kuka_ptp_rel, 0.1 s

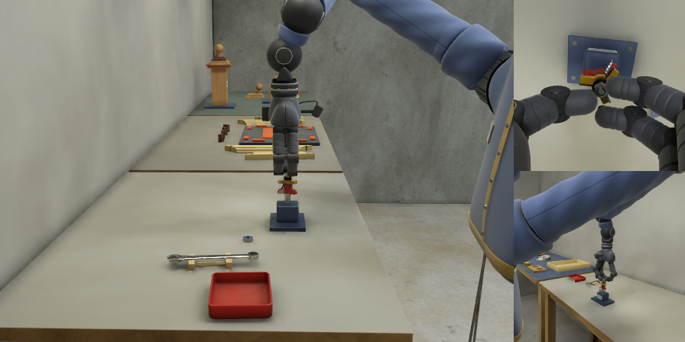R joints 127 28 -113 126 -68 24 87, 587 -73 119, -1 -1 -100, -15 99 -1, 2, tips 0 -13 158, 15 15 161, -15 7 158. Torso joints 563. Base. Camera 447 1229 440, 15 -96 -23, -99 -15 -1

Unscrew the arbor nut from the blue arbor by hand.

PTP_REL {A1 0.20, A2 -0.28, A3 -0.34, A4 0.02, A5 0.44, A6 -0.01, A7 -10.20}
GRIP(0.0)
SET_index({index_x 0.0, index_y -1.3, index_z -0.4})
SET_torso({t1 0.9})
